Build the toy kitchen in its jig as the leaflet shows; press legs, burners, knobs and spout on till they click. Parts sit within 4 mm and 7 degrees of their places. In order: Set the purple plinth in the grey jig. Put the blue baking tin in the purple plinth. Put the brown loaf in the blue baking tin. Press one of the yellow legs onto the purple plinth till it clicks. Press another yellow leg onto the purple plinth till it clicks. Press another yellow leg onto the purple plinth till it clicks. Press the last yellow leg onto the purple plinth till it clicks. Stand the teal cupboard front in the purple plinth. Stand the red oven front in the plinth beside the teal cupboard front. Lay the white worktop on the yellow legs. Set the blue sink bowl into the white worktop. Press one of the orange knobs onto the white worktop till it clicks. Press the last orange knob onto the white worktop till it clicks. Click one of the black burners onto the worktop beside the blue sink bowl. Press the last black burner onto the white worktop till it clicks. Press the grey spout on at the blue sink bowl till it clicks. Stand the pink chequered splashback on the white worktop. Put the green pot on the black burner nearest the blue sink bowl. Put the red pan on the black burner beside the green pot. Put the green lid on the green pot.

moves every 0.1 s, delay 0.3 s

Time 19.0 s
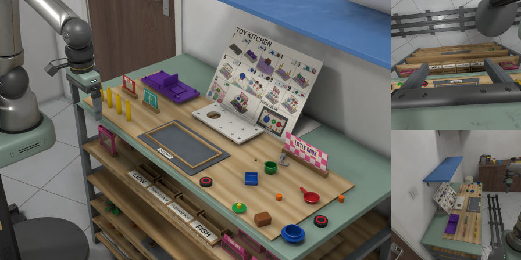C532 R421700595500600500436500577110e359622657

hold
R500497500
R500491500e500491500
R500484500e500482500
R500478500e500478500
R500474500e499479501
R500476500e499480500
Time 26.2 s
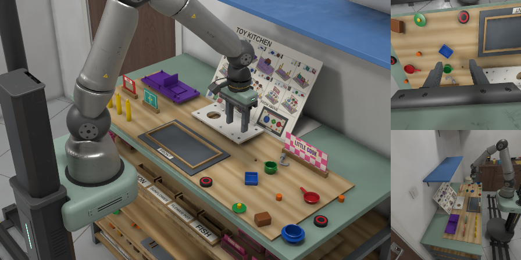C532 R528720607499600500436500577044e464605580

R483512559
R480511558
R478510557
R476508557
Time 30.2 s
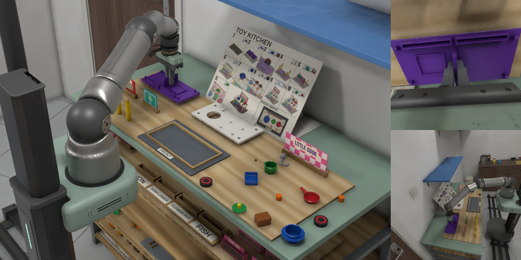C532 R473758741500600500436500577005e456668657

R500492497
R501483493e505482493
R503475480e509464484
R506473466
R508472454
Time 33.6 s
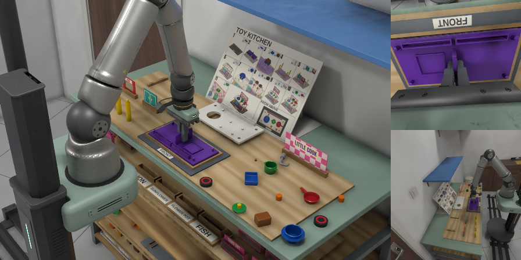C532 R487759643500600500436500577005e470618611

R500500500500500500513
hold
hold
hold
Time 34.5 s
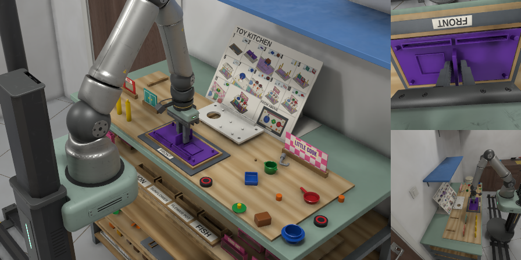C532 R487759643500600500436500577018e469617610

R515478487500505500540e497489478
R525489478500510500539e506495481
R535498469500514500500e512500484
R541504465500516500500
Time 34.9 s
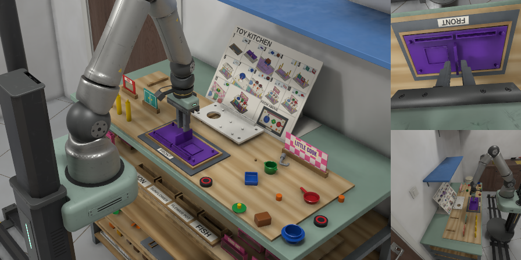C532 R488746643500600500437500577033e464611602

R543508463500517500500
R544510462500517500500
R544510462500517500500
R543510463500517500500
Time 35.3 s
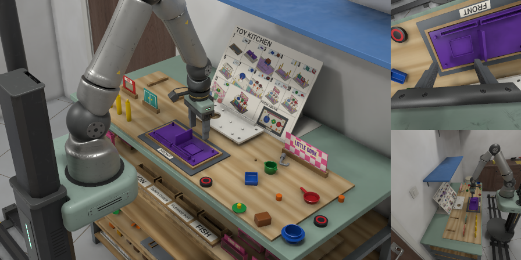C532 R503744630500600500453500588072e468610594

R543510463499517499500
R540510464499516499500
R536510468500514500500
R529510474500511500500
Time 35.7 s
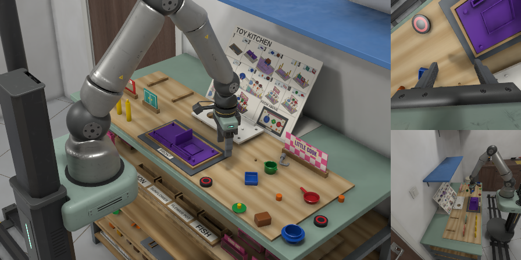C532 R525749611499600500481500598072e482616587

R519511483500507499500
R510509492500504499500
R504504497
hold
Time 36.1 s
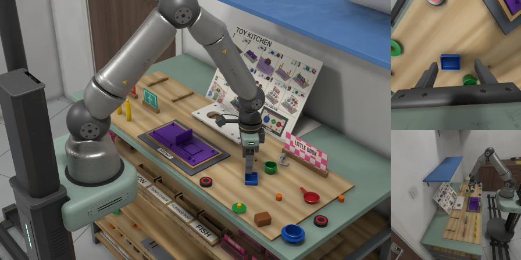C532 R540754598499600500501500600072e490622583

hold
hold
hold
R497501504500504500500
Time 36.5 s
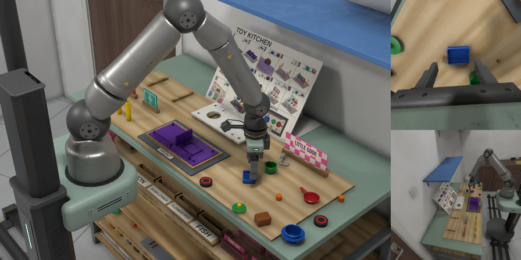C532 R541755597500600500503500600072e491623583

R492502510500508500500
R487504517500512500500
R483506520500516500500
R483509521500517500500
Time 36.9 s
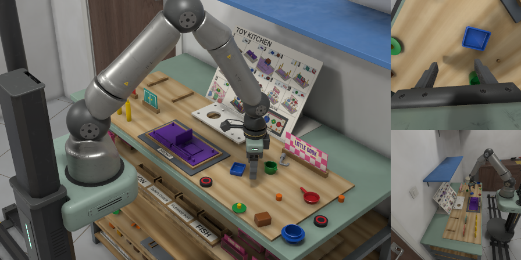C532 R540756598500600500508500600072e490622585

R485511518500515500500
R491514511500508500500
R497514503
R500509500
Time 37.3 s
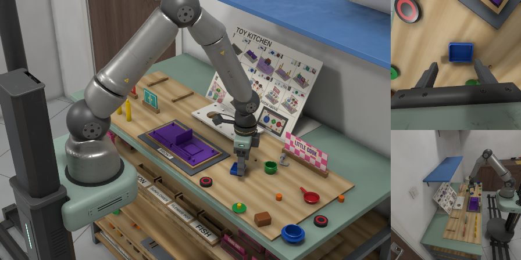C532 R533759607500600500530500595072e488623594

hold
R500500500500500500500
R500500500500500500460
R500500500500500500460
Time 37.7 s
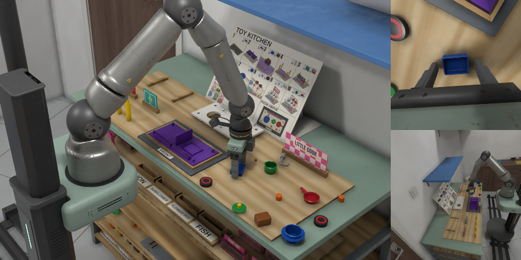C532 R532764609500600500534500594072e490625595

R500500500500500500460
R500500500500500500490
R500500500500500500490
R500500500500500500490
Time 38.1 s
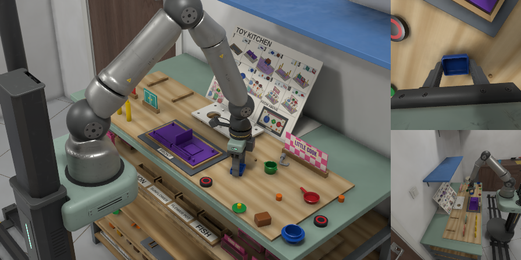C532 R532764609500600500535500594049e490625595

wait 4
R499492501
R497483502500497500500
R488477508500490500500
R479477515500483500500
R471480521500476501500
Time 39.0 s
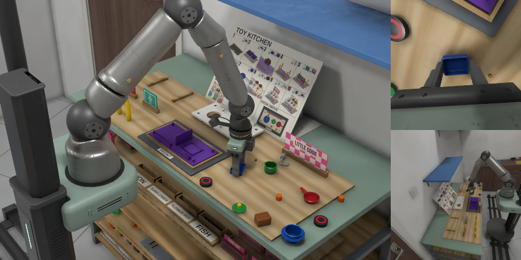C532 R531762609500600500535500594049e489625595

R466484524500471501500
R464487525500470500500
R463490526500470500500
R463492526500469501500
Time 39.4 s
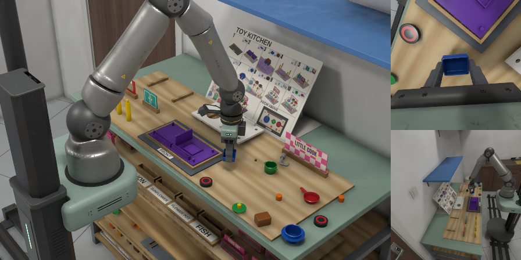C532 R521752616500600500504500600049e478615594

R465495525500470501500e488495501
R469506522500474500500e497501506
R475516517500480500500e504507514
R485520511500488501500e508510516
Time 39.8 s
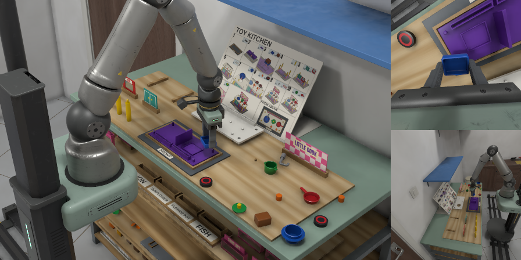C532 R504747628500600500458500591049e470611596

R495518504
R500511500
hold
R500500500
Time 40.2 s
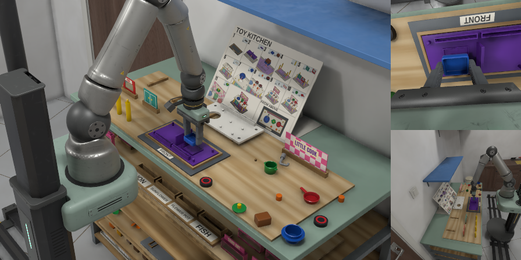C532 R495753634500600499436500577049e471614601

hold
hold
R500504500
R501507500501500499500
R501508500
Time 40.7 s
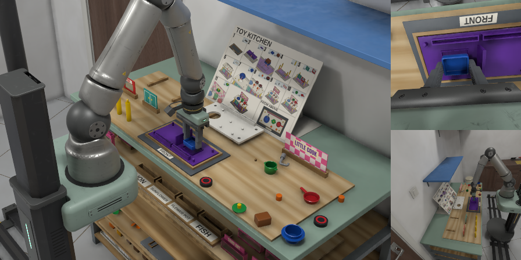C532 R495756634499600500436500577049e473616602

R500508499
hold
R500502500
hold
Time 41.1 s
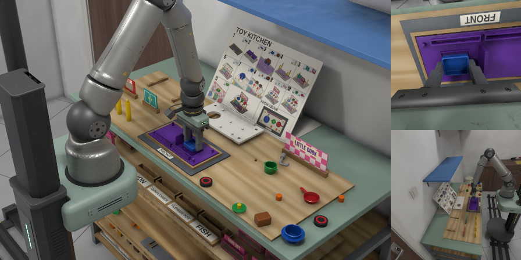C532 R496759634500600501436500577049e475617605

R500500500
R500500500500500500510
hold
hold
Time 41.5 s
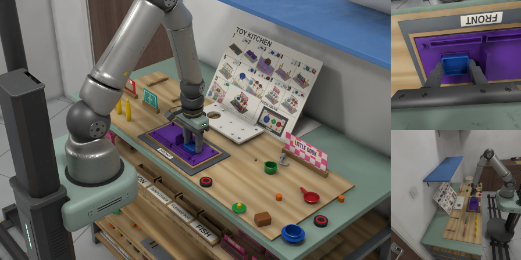C532 R496760634500600500436500577049e475618605

hold
R500499500
R500491500
R501481498500499500500
R506472488500494500500
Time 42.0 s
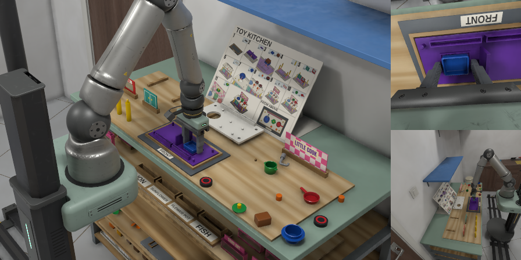C532 R496760634500600500436500577059e475618605

R514469477500489500504
R521481464500484500500
R526495455499480501500
R529502452499478501500
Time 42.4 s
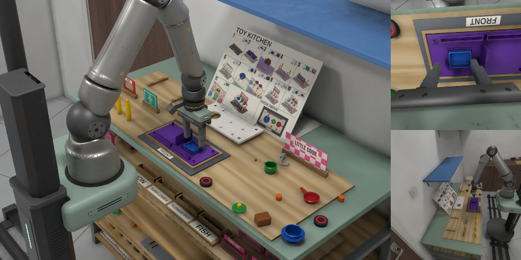C532 R498750630501600500431500573059e471613598

R529503451500477500500
R528504451500477500500
R528504451500477500500
R528504451500477500500
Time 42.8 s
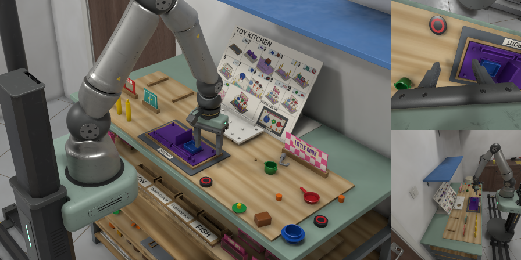C532 R511748608500600500410500544063e476611579

R529503451500477499500
R529504451499477499500
R528504451499478500500
R528504451500478500500
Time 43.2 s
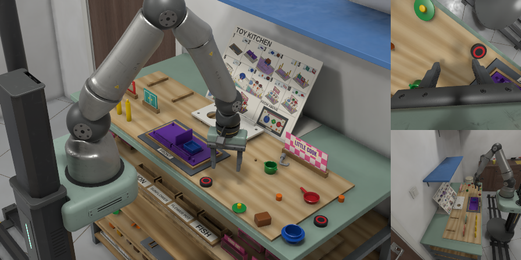C532 R524749586500600500400500510063e481614562

R528503452500477500500
R527503454500478500500e505517462
R524503459500481499500e504517466
R517503469500486499500
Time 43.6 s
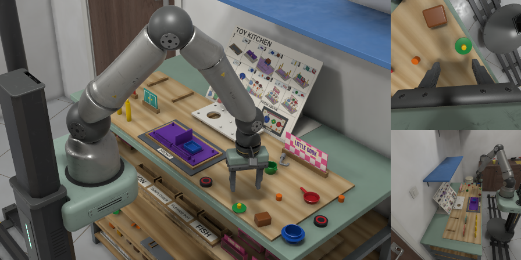C532 R535751567499600500402499479063e484619550

R511502480499491500500
R506501490499496500500
hold
hold
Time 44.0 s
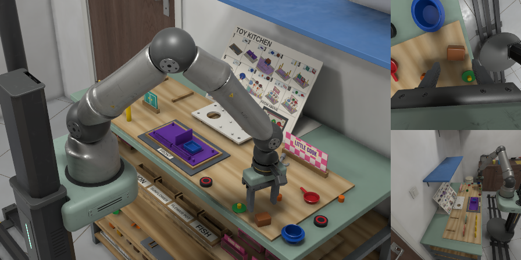C532 R545752550499600500411499454063e486626534

hold
hold
R500503500500504500500
R499508500501508500500
R499514501501510499500
